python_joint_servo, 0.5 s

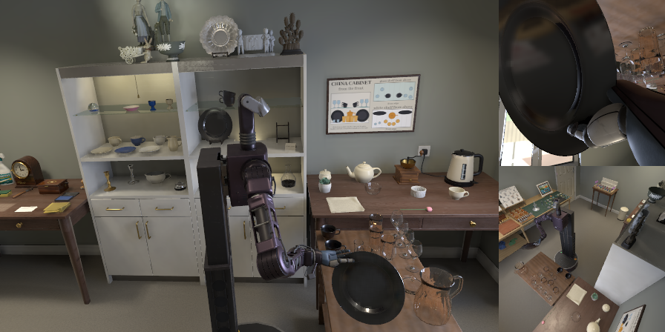R joints 2 60 -63 120 -66 -65 -28, 400 -251 994, 84 -41 37, 54 49 -68, 0, tips 17 36 104, 18 49 107, 4 41 105, -10 39 100, -23 40 92. Torso joints 799. Base. Camera 0 -1311 1790, 4 94 -35, 100 -6 -6
arm.servo_j([0.033, 1.041, -1.102, 2.102, -1.154, -1.136, -0.493])
arm.gripper.move(0.000)
arm.move_thumb(0.017, 0.036, 0.104)
arm.move_index(0.018, 0.049, 0.107)
arm.move_middle(0.004, 0.041, 0.105)
arm.move_ring(-0.010, 0.039, 0.100)
arm.move_little(-0.023, 0.040, 0.092)
torso.move(0.799)
base.move(0.000, 0.000, 0.000)

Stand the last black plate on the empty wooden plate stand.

arm.servo_j([-0.125, 0.871, -0.886, 2.148, -1.299, -1.384, -0.664])
arm.move_thumb(0.007, 0.063, 0.088)
arm.move_index(0.015, 0.022, 0.094)
arm.move_middle(0.004, 0.040, 0.104)
